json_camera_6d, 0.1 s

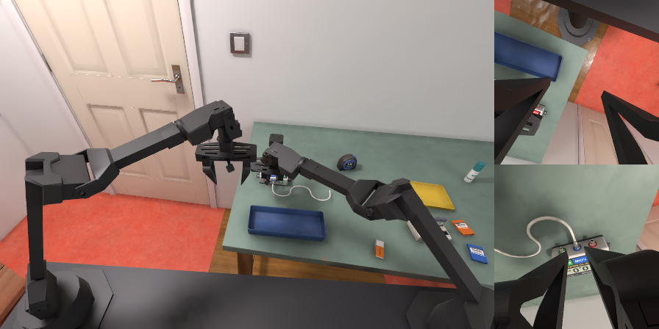R 94 50 898, 7 43 90, -99 -10 13, 22. L -50 42 666, 1 77 64, -100 -1 3, 66. Camera 1514, 0 -75 -67
{"right": {"position": [0.094, 0.050, 0.898], "rotation": [-0.149, 0.897, -0.415, -0.986, -0.105, 0.128], "gripper": 0.022}, "left": {"position": [-0.050, 0.042, 0.666], "rotation": [-0.035, 0.638, -0.769, -0.999, -0.013, 0.034], "gripper": 0.066}}

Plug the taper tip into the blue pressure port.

{"right": {"position": [0.096, 0.049, 0.895], "rotation": [-0.149, 0.897, -0.417, -0.986, -0.103, 0.130], "gripper": 0.022}, "left": {"position": [-0.050, 0.042, 0.666], "rotation": [-0.035, 0.639, -0.769, -0.999, -0.014, 0.034], "gripper": 0.066}}
